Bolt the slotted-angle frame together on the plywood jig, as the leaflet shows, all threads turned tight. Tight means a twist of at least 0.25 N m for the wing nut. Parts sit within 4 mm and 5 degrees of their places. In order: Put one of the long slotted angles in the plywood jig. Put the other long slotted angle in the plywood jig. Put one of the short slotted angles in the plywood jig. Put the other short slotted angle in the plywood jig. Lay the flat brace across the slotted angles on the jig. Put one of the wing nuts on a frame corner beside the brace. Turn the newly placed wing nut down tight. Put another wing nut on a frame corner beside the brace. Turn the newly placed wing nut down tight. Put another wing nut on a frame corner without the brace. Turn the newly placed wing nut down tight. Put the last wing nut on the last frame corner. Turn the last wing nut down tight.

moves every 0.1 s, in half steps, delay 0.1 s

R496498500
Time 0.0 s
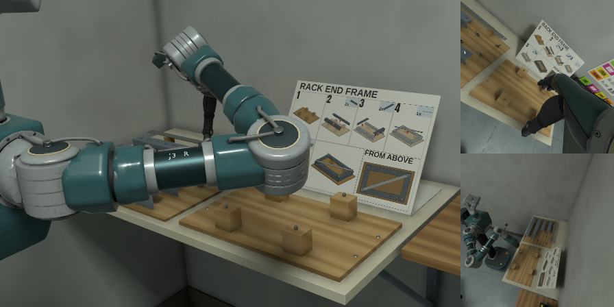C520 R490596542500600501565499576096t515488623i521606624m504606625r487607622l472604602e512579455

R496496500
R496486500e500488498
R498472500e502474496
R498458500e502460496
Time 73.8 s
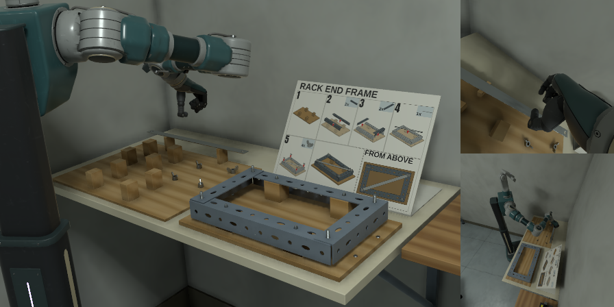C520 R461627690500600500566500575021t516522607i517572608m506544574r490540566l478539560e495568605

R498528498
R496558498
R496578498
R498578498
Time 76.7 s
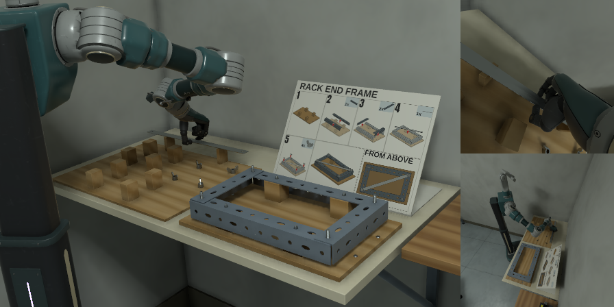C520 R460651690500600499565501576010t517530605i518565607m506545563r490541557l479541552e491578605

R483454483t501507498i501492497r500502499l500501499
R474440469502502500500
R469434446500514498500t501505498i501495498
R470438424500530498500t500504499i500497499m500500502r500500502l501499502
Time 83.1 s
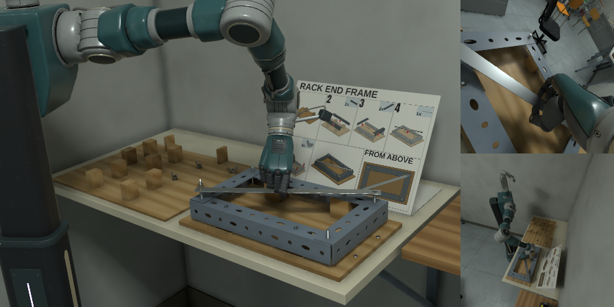C520 R522643561498599515478515404009t517530607i518564608m506544567r490541560l478541554e505533526

R498508500
R498508500
R498508500
R498508500
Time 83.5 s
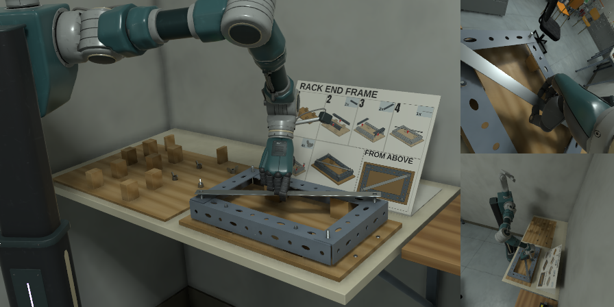C520 R522645561498599515478515404009t517530607i518564608m506544567r490541560l478541554e505534527

R498510500
R496510500
R496508500
R498506500
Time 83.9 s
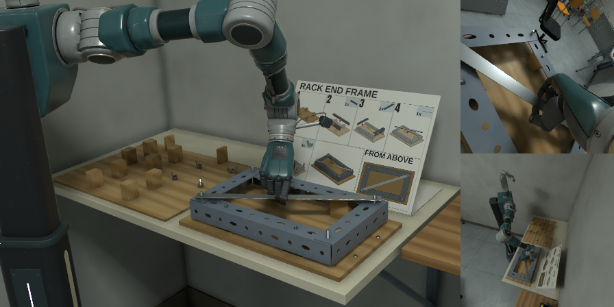C520 R522647561498599515478515404009t517530607i518564608m506544567r490541560l478541554e506535529

R498504500
R498502500
hold
hold
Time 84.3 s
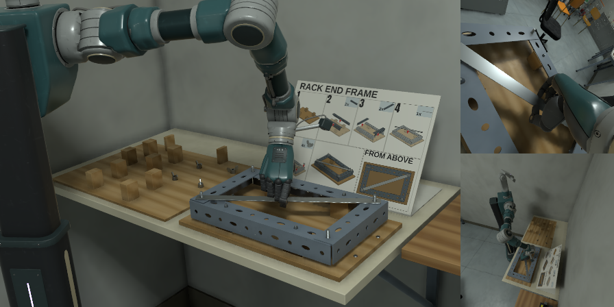C520 R522649561498599515478515404009t517530606i518564608m506544567r490541560l478541554e506535530

hold
R498500500t500502499i500498499
Rt501500500i500499500
Rt500499500i500501500
Rt500498500i500502500
Rt500497501i500503500
R498500500t500496501i500503500
Rt499492501i499506500m500500503r500500502l500500502
Rt499494500m500500505r500500503l501498503
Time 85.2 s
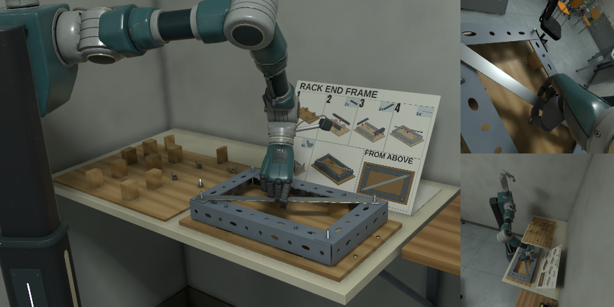C520 R522649561498599515478515404015t517526607i517568608m506544567r490541560l478541554e506535530

Rm500500505l500499504
Rt500500499m500500504r500500502l501499503
Rr500500502l500500502
Rr500500502
R498490500l500500501e498506492
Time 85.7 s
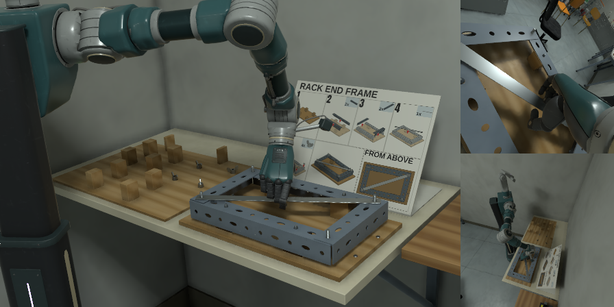C520 R522649561498599515478515404021t516521607i517572608m506543574r490541564l479539559e506535530

R498472500r500499501
R498458500r500499501
R496452498
R496456500
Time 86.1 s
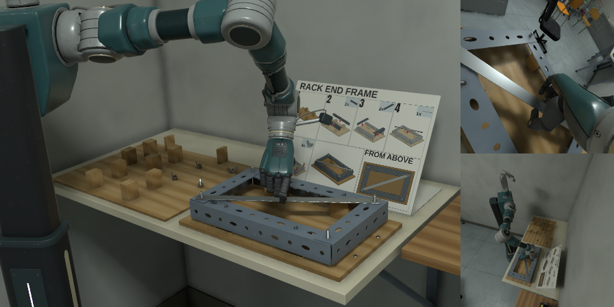C520 R522644561498599515478515404021t516522606i517572608m506543574r490541565l478539560e505534526

R498464500
R500478500
R498490500
hold
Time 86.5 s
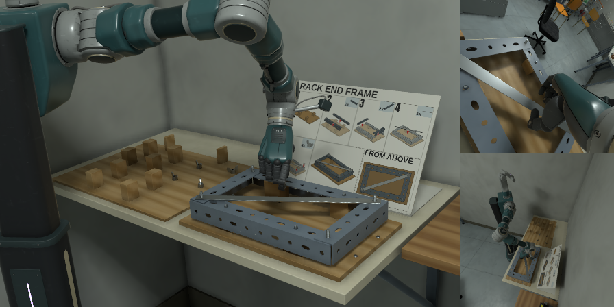C520 R522637560498599515478515404021t516522606i517572608m506543574r490540566l478539560e503532522

hold
hold
Rt501498504i499504505
Rt501490513i498514514
Rt501478517i498526516
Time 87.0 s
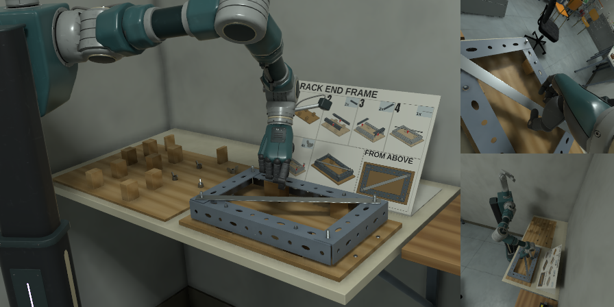C520 R522636560498599515478515404024t517520609i516575611m506543574r490540566l478539560e503532522

Rt500471512i500528509
Rt500476504i501517502
Rt498487500i501507499
Rt498495499
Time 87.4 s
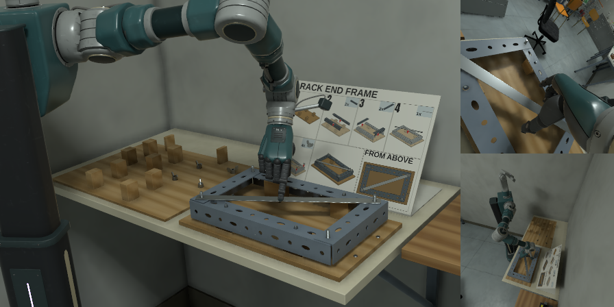C520 R522636560498599515478515404069t517490624i515605624m506543574r490540566l478539560e503532522

hold
R498494502t499507501i500498501
R494472508t500512501i500492501
R489450521498498500500t500511501i500488501
R477454555496492498500t500512500i500488500e509510514
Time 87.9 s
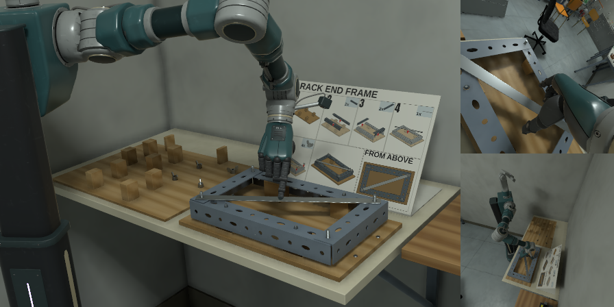C520 R522634561498599515478515404063t515494624i515602625m506543574r490540566l478539560e502531521

R465474592496486498500t500512500i500488500e527528547
R459490619494482500500t500513500i500487500e541542580
R457498627494482498500t500513500i500487500e541550596
R453500629494482498500t500512500i500488500
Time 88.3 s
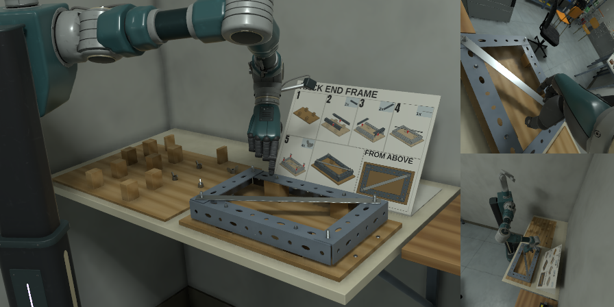C520 R516627577497599512487512402040t516509624i515585625m506543574r490540566l478539560e506535529

R451500625494482498500t500510500i500488500
R451500623494482498500t500508500i500490500
R453500625496482498500t500507500i500495500
R453500625496482498500t500503500i500497500
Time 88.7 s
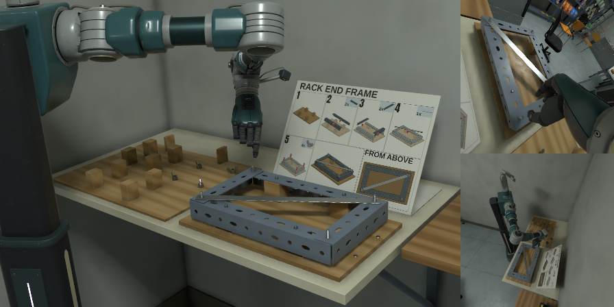C520 R506627604497600507500507400020t515522624i515570625m506543574r490540566l478539560e512546553

R453500623496482496500t500499500
R453500621496482496500t500504499i500494499m500500499l500500499
R453504619496482496500t500501500i500499500m500500501l501500500
R460532600496484496500t500505499i500497499m500501500
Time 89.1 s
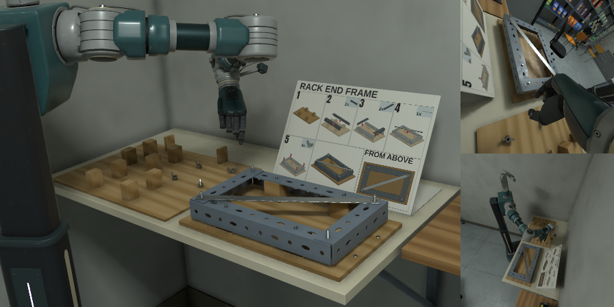C520 R496628630499600502513503401015t515525624i515567625m506543574r490540566l478539559e509554580

R468564576498488498500t499500500i500502500m500500501
R482584539500494498500
R495584510
R500566496
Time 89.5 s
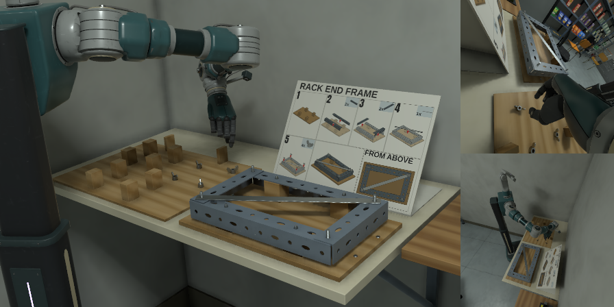C520 R490639648500600499522500402012t515527624i516566625m506543574r490540566l479539559e501563599

R500544496
R498520498
hold
hold
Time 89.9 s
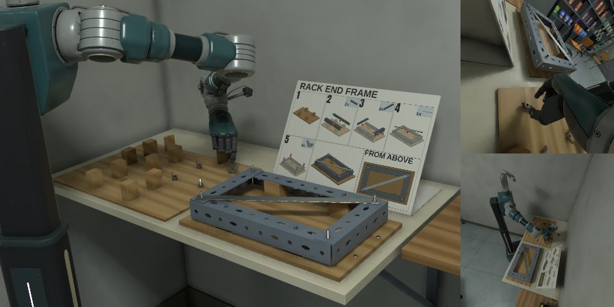C520 R490649647500600500522500402013t515527624i516567625m506543575r490540566l479539559e498567601

R500498496500500500500
hold
R498500498
hold
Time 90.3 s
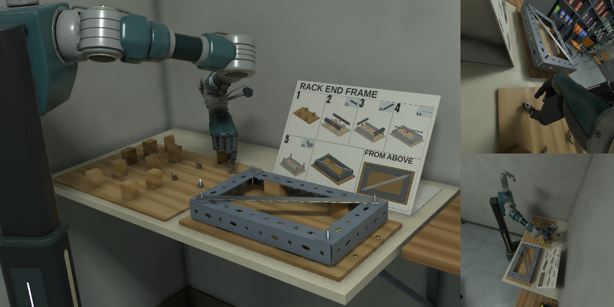C520 R490649647500600500522500402013t515527624i516567625m506543575r490540566l479539559e498567601

hold
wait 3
R498498496
hold
hold
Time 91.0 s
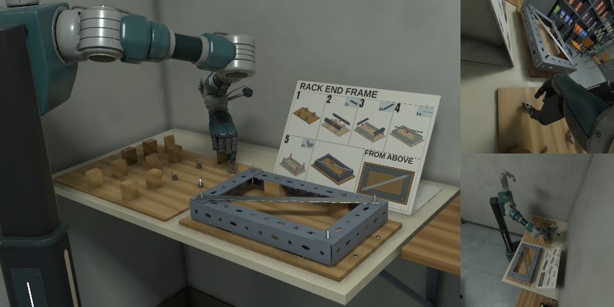C520 R490649647500600500522500402013t515527624i516567625m506543575r490540566l479539559e498567601

hold
R498510498
R500522498
R500528496
R500526496
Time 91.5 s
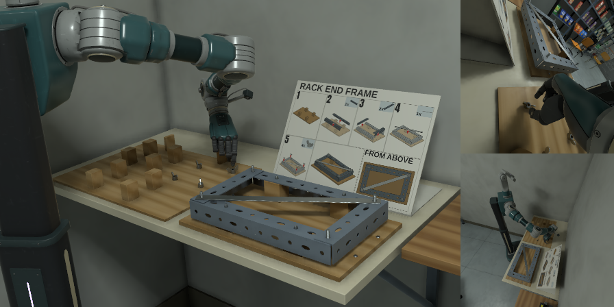C520 R490652647500600500522500402013t515527624i516567625m506543575r490540566l479539559e498568601

R498524498
R498518498
R498510498
hold
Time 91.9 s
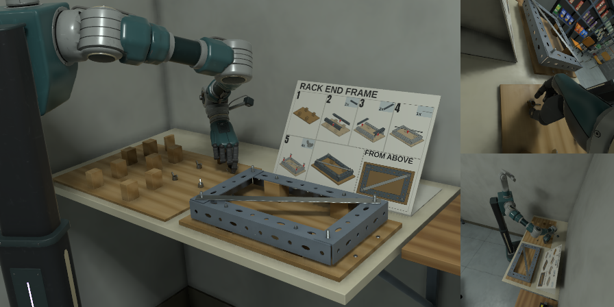C520 R490657647500600500522500402013t515527624i516567625m506543575r490540566l479539559e496571602

hold
Rt500502500i499499500
Rt500504500i499497500
hold
Rt500504500i500497500
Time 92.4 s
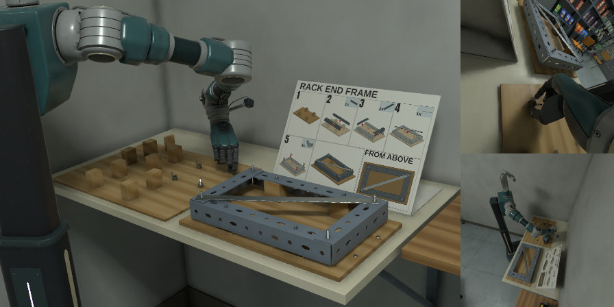C520 R490658647500600500522500402010t515529624i515565625m507543574r490540566l479539559e496571602

Rt500503500i500497500
Rt500503500i500497500
Rt500503500i500496500
Rt500499500i500501500
Rt501504499i501496499m500500499r500500499l500500499
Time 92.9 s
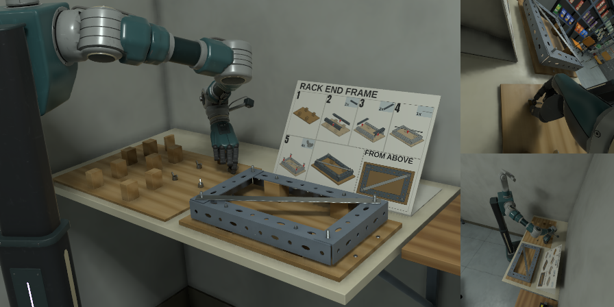C520 R490658647500600500522500402005t515533624i515562625m507543574r490540566l479539559e496571602

Rt501506498i501494498m500500497r500500497l500500497
hold
Rt500506498m500500497r500500497
Rm500500497r500500497l500500498
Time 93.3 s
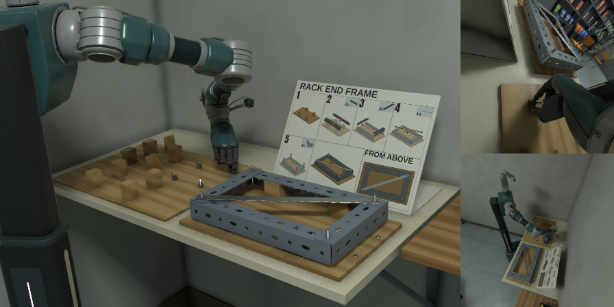C520 R490658647500600500522500402004t515533624i516561625m507543572r490540563l479539557e496571602

Rm500500497l500500498
Rt501506499m500500497r500500497l500501498
Rm500500497l501501498
hold
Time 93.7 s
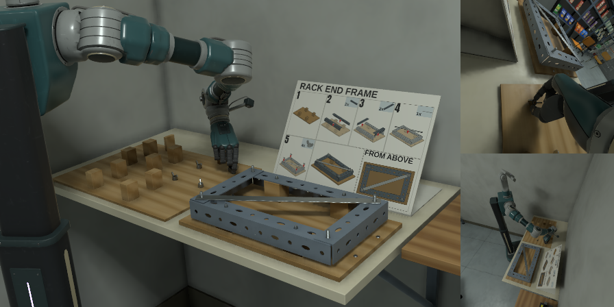C520 R490658647500600500522500402004t515533624i516561625m507544568r490540560l479540554e496571602

R498496498m500500497r500501499l500501498
R498482498
R498464498
R498442500m500501499r499501499
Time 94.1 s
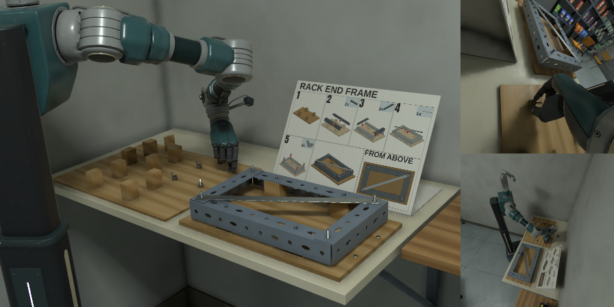C520 R490655647500600500522500402004t515534624i516562625m507544565r490541558l479541552e497570602

R498422498e520462491
R504400494
R511390481e530442468
R535410452500498500500e537438446
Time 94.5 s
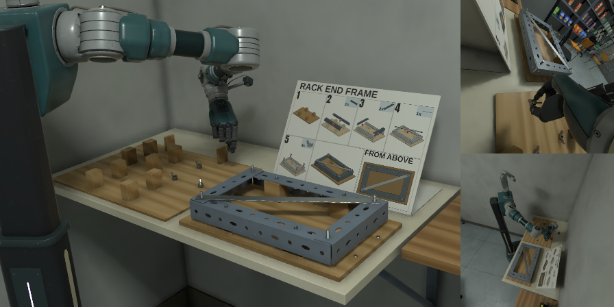C520 R491638646500600500522500402004t515534624i516562625m507545564r490542558l478541552e501563598

R562442422
R577472404498498500500
R580490397498496500500
R580498397
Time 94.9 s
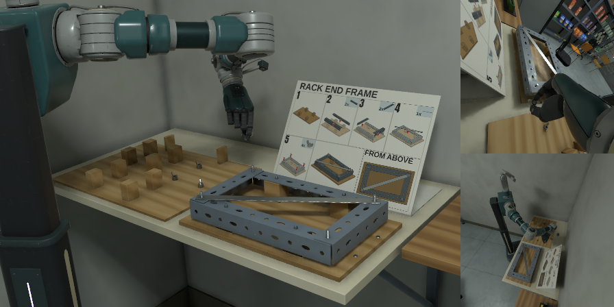C520 R505627630500600500524500403004t515534624i516562625m507545564r490542558l478541552e509552582

R580496399500496500500
R580496399
R580496397500498500500
R580496397498498500500
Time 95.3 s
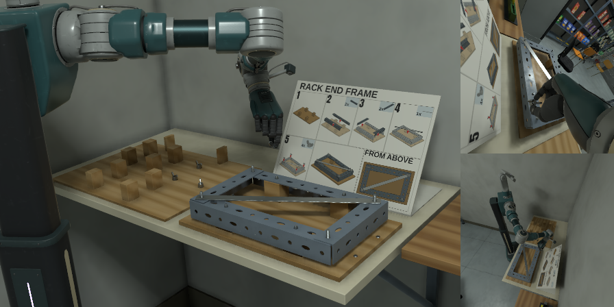C520 R523627609500600501526501403004t515534624i516562625m507545564r490542558l478541552e512548561

R580494397498496500500
R580496397500496498500
R580496397500496498500
R582496397
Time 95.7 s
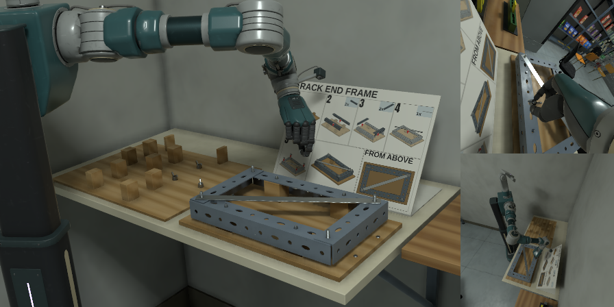C520 R540627587500600500529500404004t515534624i516562625m507545564r490542558l478541552e511543543

R582496397500498500500
R580494397500496500500
R578494399500496498500e488490467
R573498408e491498476
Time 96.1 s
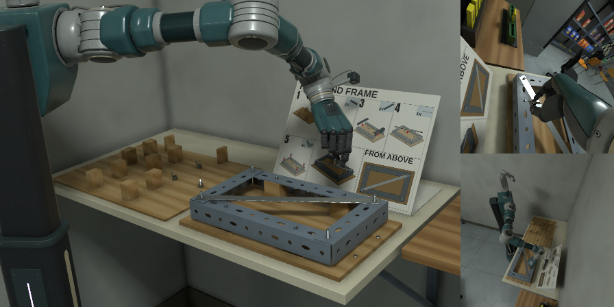C520 R559626566499600500531500405004t515534624i516562625m507545564r490542558l478541552e508538532

R566504420500498498500
R547522441
R526538464500498498500
R509544487
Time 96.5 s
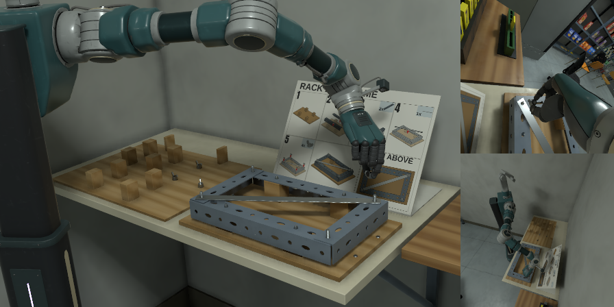C520 R571629550500600500532500405004t515534624i516562625m507545564r490542558l478541552e506537529

R502536498
R498518500
R496504500
R496498500
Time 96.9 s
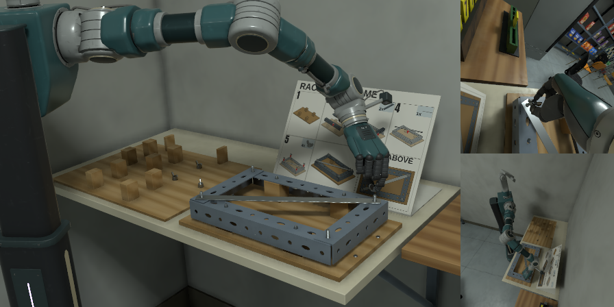C520 R572636550500600500533500405004t515534624i516562625m507545564r490542558l478541552e508539533

hold
hold
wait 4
R496498502
Rt502506498r500501499
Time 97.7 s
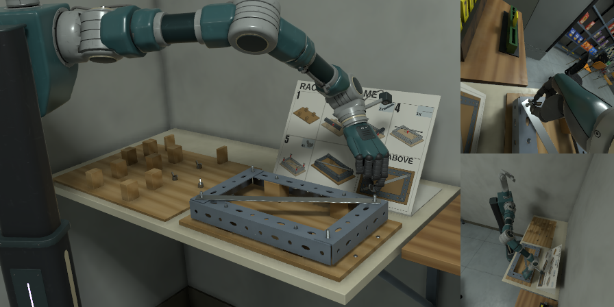C520 R572636550500600500533500405004t515534624i516562625m507545564r490542558l478541552e508539533

hold
hold
R498504500
R498510500
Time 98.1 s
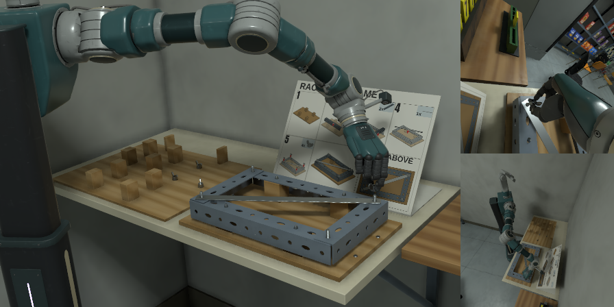C520 R572636550500600500533500405004t516534624i516562625m507545564r490542557l478541552e508539533

R498510500
R496508500
R498504502
R498502502
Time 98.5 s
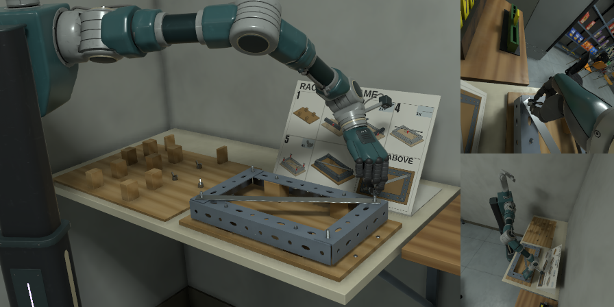C520 R572638550500600500533500405004t516534624i516562625m507545564r490542557l478541552e508540535

R500502500
R498500496
R496500496
R492500496
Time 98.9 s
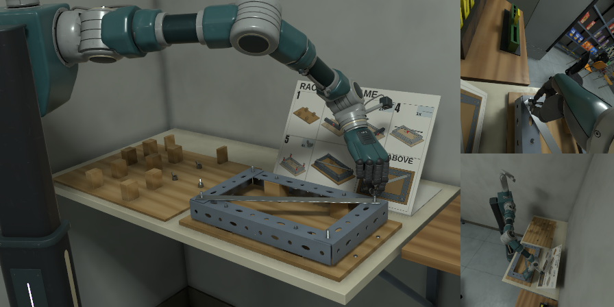C520 R573639550500600500533500405004t516534624i516562625m507545564r490542557l478541552e509540535

R492500500
R494500502
R498504502
R500504502t500505499i501494499
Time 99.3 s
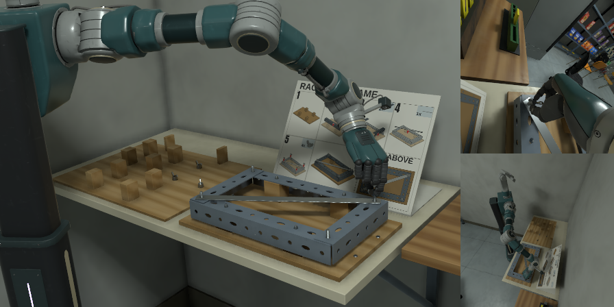C520 R572639550501600500532500405004t516534624i516562625m507545564r490542557l478541552e509540535

R498504500
R498504500
hold
hold
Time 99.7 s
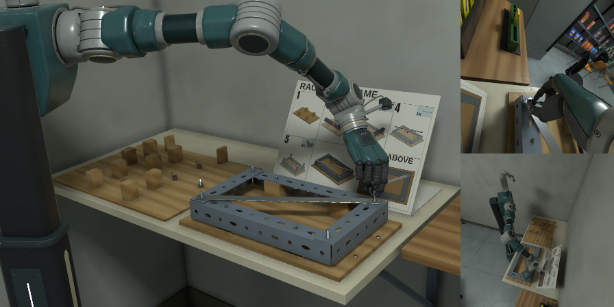C520 R573639550501600500532500405004t516533624i516561625m507545564r490542557l478541552e509540536

hold
R494500498
R494498496
R494496500
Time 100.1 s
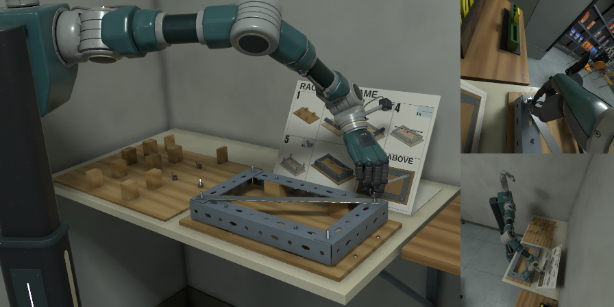C520 R572640550500600500533500405004t516534624i516562625m507545564r490542557l478541552e509540536

R494496504t500506498i501493498
R496496504
R500498506
R502498504
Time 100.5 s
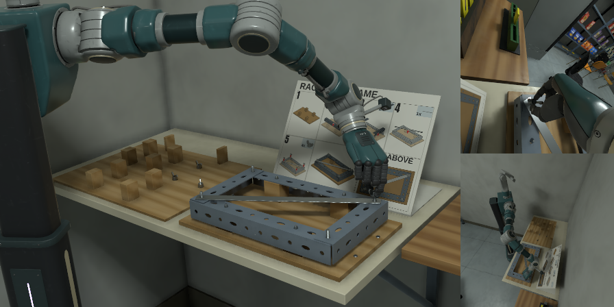C520 R572639550500600500532500405004t516534624i516562626m507545564r490542557l478541552e509540535

R502498502
R500498498
R498498494
R494498494
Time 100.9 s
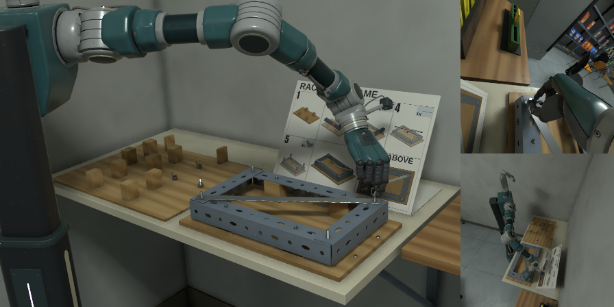C520 R573639550500600500533500405004t515534624i516562625m507545564r490542557l478541552e509540536

R492498496
R494500500t500505499
R498502502m500500501r500500501
R498502504l500500501
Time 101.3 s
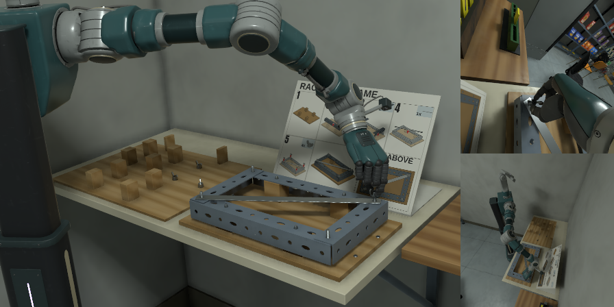C520 R572639550500600500533500405004t515534624i516562625m507545564r490542557l478541552e509540535

Rt501505499i501494498
hold
hold
R496502502
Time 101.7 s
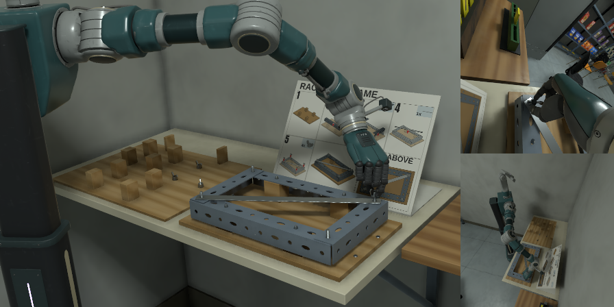C520 R572640550500600500532500405004t515534624i516562625m507545565r490542558l478541553e509540536

R494504502
R494504500
Rt500503499i500495499
R496500502t500501500i500498500
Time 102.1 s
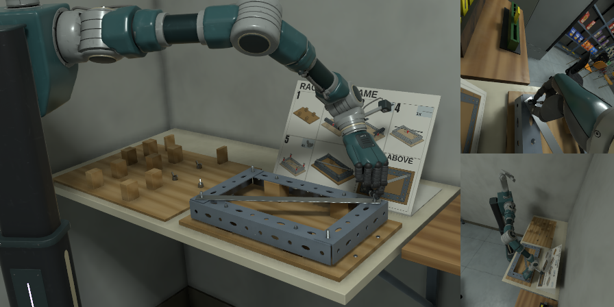C520 R572641550500600500532500405004t515534624i516562625m507545565r490542558l478541553e509540536

R496498502t500499500i500501500
R496496502t500498500
R498492500t500497500i500501499
R498474500500498500500t500497500i500502500
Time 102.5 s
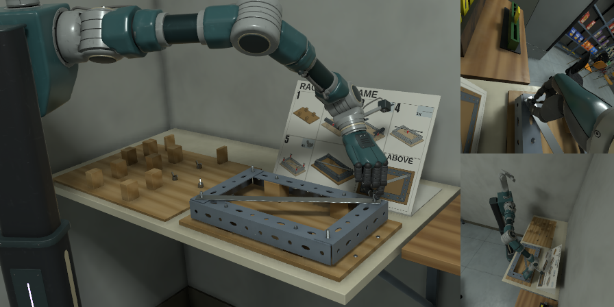C520 R572640550500600500533500405007t515533624i516564626m507545565r490542558l478541553e509540536

R496458500500492500500t500493500i500505500m500500501r500499501l500500501e492496472
R492466500500470500500t500491500i500507500m500501503r500500503
R488486503500444500500m500499507r500501504l501497503
R486498507500424502500m499499507r500500504l501498503
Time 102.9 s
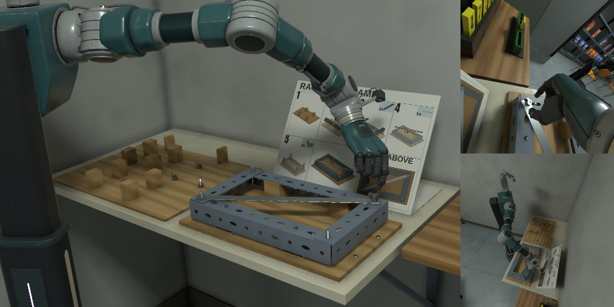C520 R571634551500600500546500411017t515525624i516570625m507545567r490542560l478541554e507538530

R486500509500412502500i499501500r500500502l501499503e475474453
R486500509500406500500r500500502l500500502e471472452
R484500509502406500500m500500501r500500502l500500502e472470458
R484498509500414500500m500500501l500500502e476476467
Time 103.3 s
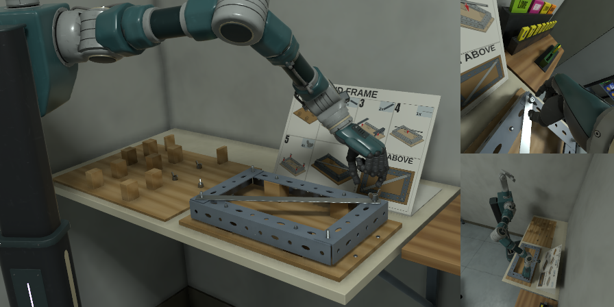C520 R569634552500600500590500457020t515522624i515572625m506544573r490542563l479539557e501532520

R486500509500426500500r500499501e485484481
R490508507500444500500e494494492
R494516504502464502500e502504502
R496522502502482500500r500499501
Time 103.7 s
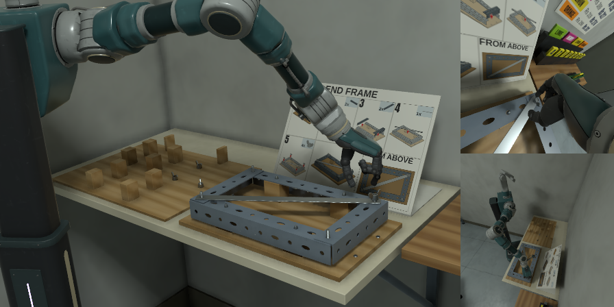C520 R567636554500600499600500504020t515522624i515572625m506543574r490541565l478539559e497527515

R498524502
R498516502500500500500
hold
hold
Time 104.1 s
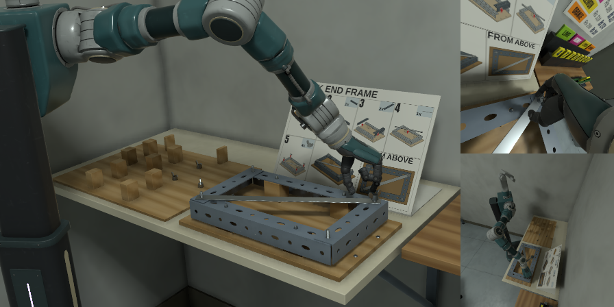C520 R567640554500600500600500509020t515522624i515572625m506543574r490541566l478539559e498530515

hold
hold
hold
R498500500
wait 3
R516500491
